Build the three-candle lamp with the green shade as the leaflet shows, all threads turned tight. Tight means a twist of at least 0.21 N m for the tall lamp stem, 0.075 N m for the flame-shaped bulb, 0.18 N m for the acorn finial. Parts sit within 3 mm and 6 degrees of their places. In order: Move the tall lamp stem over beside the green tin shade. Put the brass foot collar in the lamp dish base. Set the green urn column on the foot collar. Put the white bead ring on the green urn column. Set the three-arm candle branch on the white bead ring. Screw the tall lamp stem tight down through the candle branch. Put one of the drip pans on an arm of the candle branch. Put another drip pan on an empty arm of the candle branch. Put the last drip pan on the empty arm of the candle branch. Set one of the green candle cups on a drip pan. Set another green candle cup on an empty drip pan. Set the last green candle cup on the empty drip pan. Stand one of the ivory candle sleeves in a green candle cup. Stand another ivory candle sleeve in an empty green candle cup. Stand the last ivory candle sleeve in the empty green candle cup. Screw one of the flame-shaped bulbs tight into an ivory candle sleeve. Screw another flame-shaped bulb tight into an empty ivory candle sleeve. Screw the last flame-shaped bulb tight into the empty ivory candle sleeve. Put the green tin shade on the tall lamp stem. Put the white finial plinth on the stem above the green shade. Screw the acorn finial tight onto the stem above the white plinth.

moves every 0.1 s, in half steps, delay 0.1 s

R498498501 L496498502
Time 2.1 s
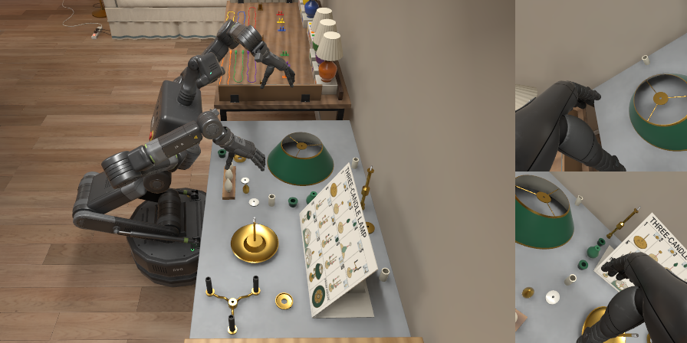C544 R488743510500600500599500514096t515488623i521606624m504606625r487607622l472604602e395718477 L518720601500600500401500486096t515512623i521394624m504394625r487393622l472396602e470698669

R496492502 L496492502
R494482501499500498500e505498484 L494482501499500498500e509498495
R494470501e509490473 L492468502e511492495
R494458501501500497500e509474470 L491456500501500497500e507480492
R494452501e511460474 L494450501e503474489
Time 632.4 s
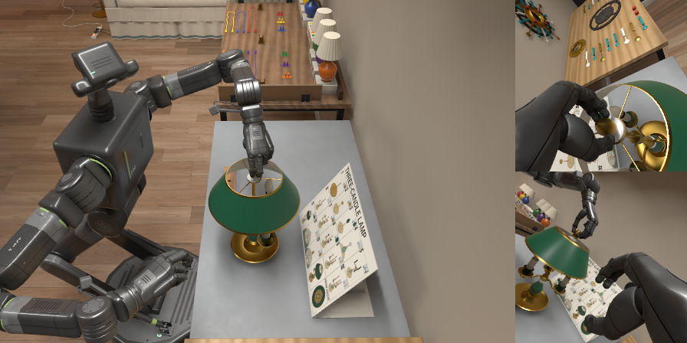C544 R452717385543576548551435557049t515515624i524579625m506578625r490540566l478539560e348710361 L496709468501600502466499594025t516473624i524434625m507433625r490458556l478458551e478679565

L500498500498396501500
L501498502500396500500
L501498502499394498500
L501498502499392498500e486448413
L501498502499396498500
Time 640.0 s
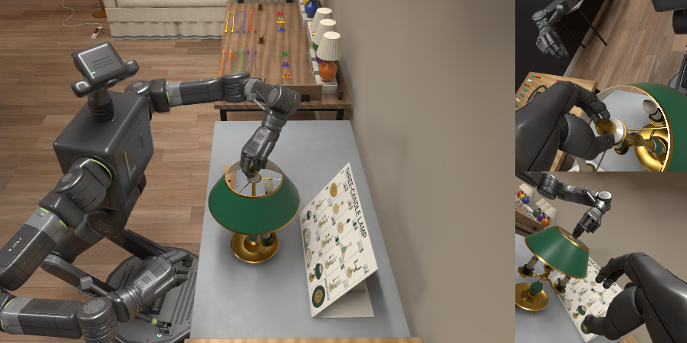C544 R452717385543576548551435557049t515515624i524579625m506578625r490540566l478539560e348710361 L497709468499600499567501574020t516471625i524436625m506436625r490457556l478458551e482688547

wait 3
L500498504
hold
hold
L500498504499498498500t500492498i499505499m500503499
L500498504499494498500t500498500i500501500m500501500
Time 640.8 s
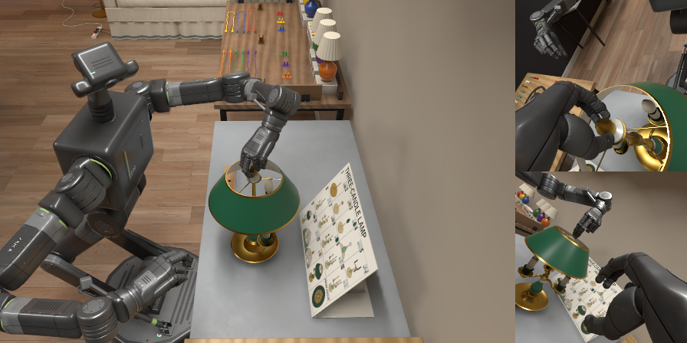C544 R452717385543576548551435557049t515515624i524579625m506578625r490540566l478539560e348710361 L497709468499600500567500574020t516471625i524436626m506435625r490457556l478458551e482688547

L497498504500486500500t500501500i500499500m500499500
L497498504500472500500t500502500i500499500m500499500
L499498503500442500500t500502500i500498500m500498500e495488552
L499498503500412500500t501502500i500497500m500498500
L497496504499396498500
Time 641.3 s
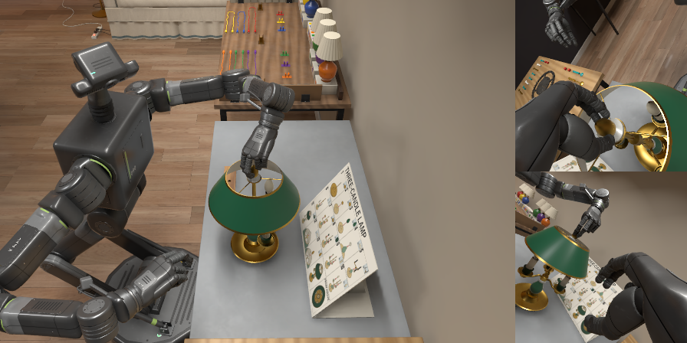C544 R452717385543576548551435557049t515515624i524579625m506578625r490540566l478539560e348710361 L497709468500600501548499588024t515473625i524434626m506433626r490457556l478458551e482687553

L497496504499394498500
L498498501498396501500t500501500e478446541
L497498499498396501500
L498498501498398501500
L500498500498398501500r500501502l500501501
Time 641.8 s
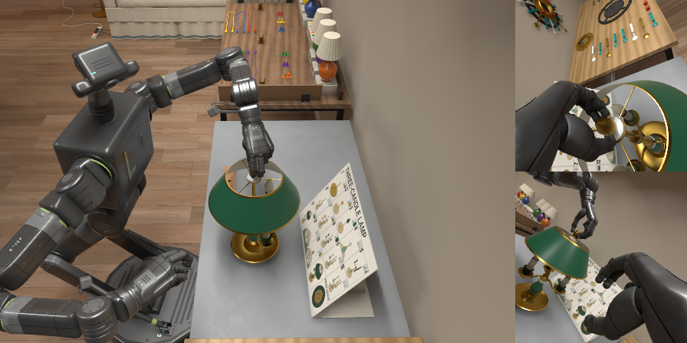C544 R452717385543576548551435557049t515515624i524579625m506578625r490540566l478539560e348710361 L496709468500600501457499590028t516475625i524431626m506431626r490457556l478458551e477675567

L502498499498394501500e487434448
L500498500500392500500l500501501
L501498502500392500500t499500500r500500502l501502503
L501498502500396500500r500501506l501501505e485456406
L501498502500428500500
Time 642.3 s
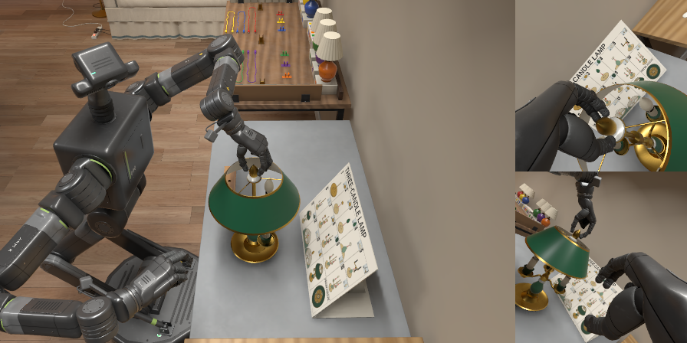C544 R452717385543576548551435557049t515515624i524579625m506578625r490540566l478539560e348710361 L496709468500600500402500518028t516475625i524431626m506431626r490458558l478460553e474661553

L501498502500468500500r500500504
Lr500500502l500500502
Lr500500502
Ll500500502
Lt500494500i500506500m501506500r500501502l501500502
